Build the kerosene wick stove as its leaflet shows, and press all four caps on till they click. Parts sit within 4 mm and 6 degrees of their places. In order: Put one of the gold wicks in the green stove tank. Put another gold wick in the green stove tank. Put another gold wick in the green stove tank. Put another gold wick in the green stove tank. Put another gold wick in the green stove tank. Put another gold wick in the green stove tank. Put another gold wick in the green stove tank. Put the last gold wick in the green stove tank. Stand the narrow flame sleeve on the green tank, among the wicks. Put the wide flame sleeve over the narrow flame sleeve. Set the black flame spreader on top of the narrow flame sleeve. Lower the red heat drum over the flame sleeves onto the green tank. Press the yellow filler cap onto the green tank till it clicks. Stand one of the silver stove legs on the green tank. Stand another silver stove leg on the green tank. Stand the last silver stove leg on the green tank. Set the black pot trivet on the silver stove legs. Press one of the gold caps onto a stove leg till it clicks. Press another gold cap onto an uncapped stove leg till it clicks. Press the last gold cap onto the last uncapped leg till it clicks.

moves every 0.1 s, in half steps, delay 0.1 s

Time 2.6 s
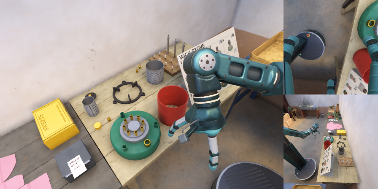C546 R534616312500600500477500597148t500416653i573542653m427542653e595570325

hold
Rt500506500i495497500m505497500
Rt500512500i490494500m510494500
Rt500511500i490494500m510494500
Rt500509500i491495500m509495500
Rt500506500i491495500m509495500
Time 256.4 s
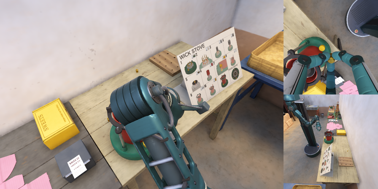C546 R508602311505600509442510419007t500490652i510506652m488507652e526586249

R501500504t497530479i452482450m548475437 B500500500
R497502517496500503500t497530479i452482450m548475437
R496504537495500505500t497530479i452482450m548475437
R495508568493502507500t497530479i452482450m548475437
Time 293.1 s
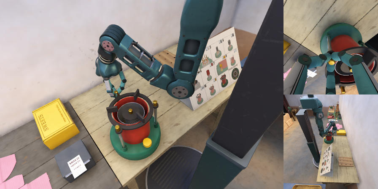C546 R464617369506599487578487439006t500492650i509505651m486508653e526596353

Rt500529479i463479464m543475461
Rt500511494i485491491m518490491
Rt500499500i500500501m500500501
Rt500499500i501500500m499500500
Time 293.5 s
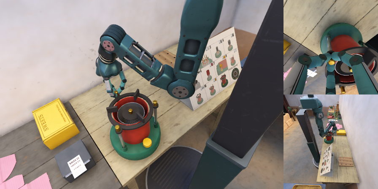C546 R464617369506599487578487439007t500492650i509505651m485508654e526596353

Rt500499499i501500499m499501499
Rt500499499i501500498m499501498
Rt500494500i505503500m497502499
Rt500489501i508505500m495503498
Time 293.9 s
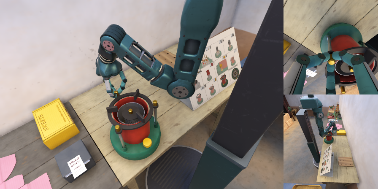C546 R464617369506599487578487439013t500489650i512507651m483510654e526596353

Rt500490502i508504501m497502499
Ri504502501m499501500
Rm501500500
hold
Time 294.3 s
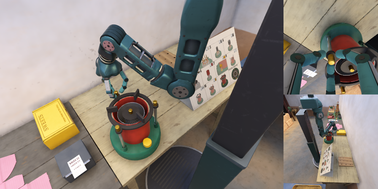C546 R464617369506599487578487439028t500478652i519511652m480511653e526596353

hold
R500496500
R500492500
R500492500
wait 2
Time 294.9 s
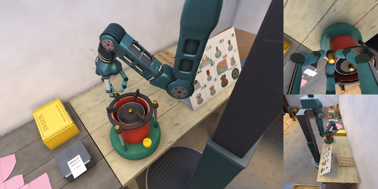C546 R464616369506599487578487439028t500478652i519511652m480511653e526596354

hold
Rt500509501i494497501m506497501
hold
Rt500508500i494496500m506496500
Ri495497499m508496498
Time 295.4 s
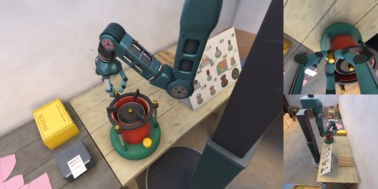C546 R464615369506599487578487439017t500485653i515509654m484509654e526596354

Rm508495498
Rt500502499i495497498m509495497
Ri493496497m509495497
Rt500504498i491495496m511494495
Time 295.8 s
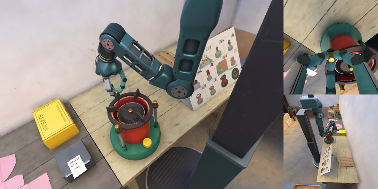C546 R464615369506599487578487439012t500487653i513507653m487507654e526596354

Ri490494495m512493493
Rt500505498i489494495
Ri489493494
hold
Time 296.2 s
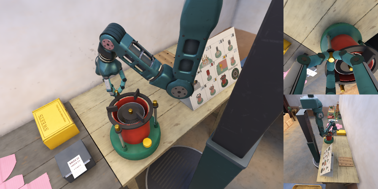C546 R464616369506599487578487439011t500487653i512507653m488507654e526596354

Rt500508496
R500502502t500524485i470482476m531482475
R500506502t500536471i456475453m544474452
R500514500t500539467i454473445m548473443
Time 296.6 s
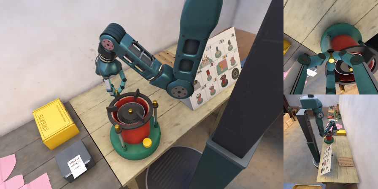C546 R464616369506599487578487439008t500490651i511506652m488507653e526596354

R500520500t500537468i455474446
R502526500t500536470i455474448
R502532500t500535471i456475449
Rt500535471i456475449m548472444
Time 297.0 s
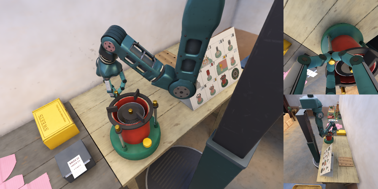C546 R464617369504599487578489439006t500493649i510506651m487508653e527596353

R500524500
R500508500
R502492500
R500488498
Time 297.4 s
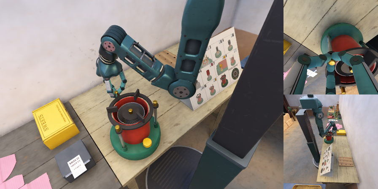C546 R464617369506599486578487439006t500493649i509505651m486508653e526596353

R500486498
R504488498
hold
hold
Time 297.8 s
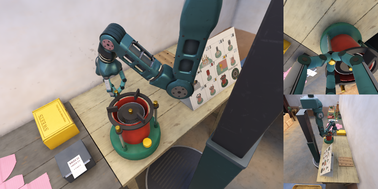C546 R464616369506599487578487439006t500493649i509505651m486508653e526596353

hold
hold
hold
hold
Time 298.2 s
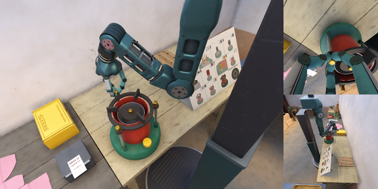C546 R464616369506599487578487439006t500493649i509505651m486508653e526596353

R500500502t500532474i459476455m547473450
R498504504t500516490i477487484m526485483
R498504502t500499500i499500500m501500500
Ri501500500m499500500
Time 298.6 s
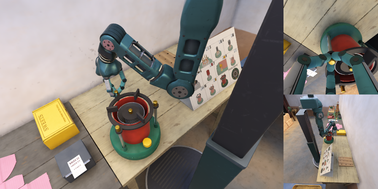C546 R464616369506599487578487439008t500491650i510506652m485508654e526596353

Rt500499499m499501499
R502496500t500499499i500500499m499500499
R502480500t500497499i502501499m498501499
R498464500t500488502i509505500m493504499
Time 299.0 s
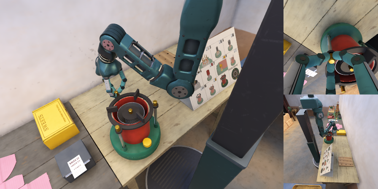C546 R464615370506599487578488439014t500488649i512507652m483510654e525596354

R484460505t500486502i510506500m494503498
R465462511t500491502i507504501m497502499
R442468519
R424470526t500500501
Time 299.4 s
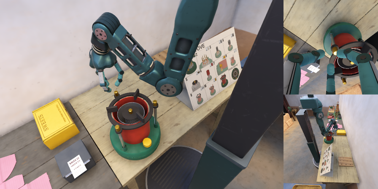C546 R457607372506599487578488439032t500476652i521512652m478513652e512594357

R415468529
R415464527500498500500
R420456525
R426450522
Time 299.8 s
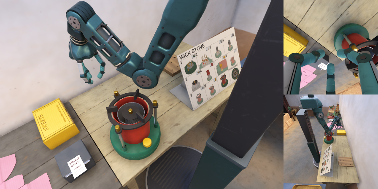C546 R438599378506599487579487440032t500476652i521512652m478513652e493586363

R440456517500502500500
R459468513
R479482506502502502500
hold
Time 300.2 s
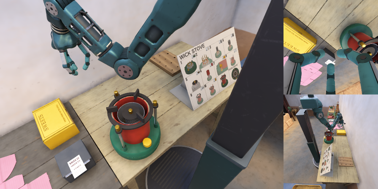C546 R429592380507599487578486439032t500476652i521512652m478513652e484580365

hold
hold
hold
hold
hold
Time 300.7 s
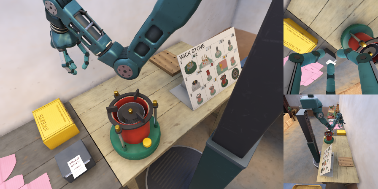C546 R429591380506599487578488438032t500476652i521512652m478513652e483580365

hold
hold
hold
hold
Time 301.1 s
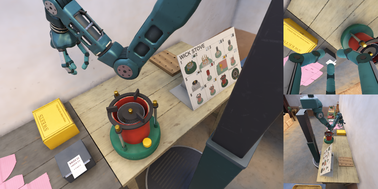C546 R429591380506599487578488439032t500476652i521512652m478513652e483580365

hold
hold
hold
hold
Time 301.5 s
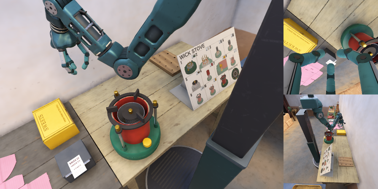C546 R429591380506599487578488439032t500476652i521512652m478513652e483580365

done
